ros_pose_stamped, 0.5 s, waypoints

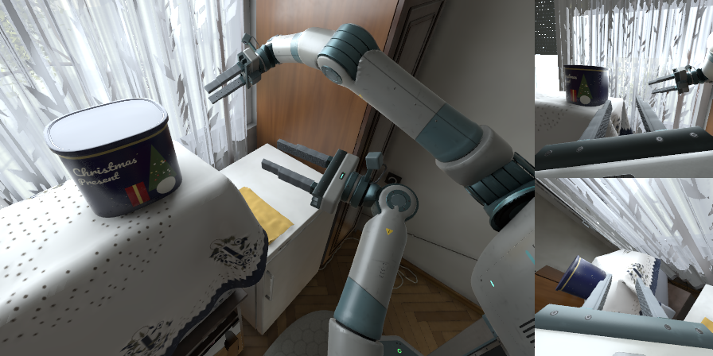R 745 -606 1377, 80 48 -36, 0 -60 -80, 55. L 565 -297 1378, 84 -54 6, -53 -82 21, 56. Camera 603 170 1731, -4 -74 -67, -100 3 2
right_pose: {position: {x: 0.7446, y: -0.6058, z: 1.3773}, orientation: {x: -0.800, y: 0.199, z: -0.399, w: 0.401}}
right_gripper: {position: 0.0547}
left_pose: {position: {x: 0.5653, y: -0.2974, z: 1.3777}, orientation: {x: 0.676, y: -0.122, z: 0.673, w: 0.275}}
left_gripper: {position: 0.0559}

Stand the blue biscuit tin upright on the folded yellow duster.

right_pose: {position: {x: 0.8247, y: -0.4905, z: 1.4641}, orientation: {x: -0.777, y: 0.066, z: -0.428, w: 0.458}}
right_gripper: {position: 0.0674}
left_pose: {position: {x: 0.6708, y: -0.2233, z: 1.4673}, orientation: {x: 0.701, y: 0.179, z: 0.625, w: 0.294}}
left_gripper: {position: 0.0686}
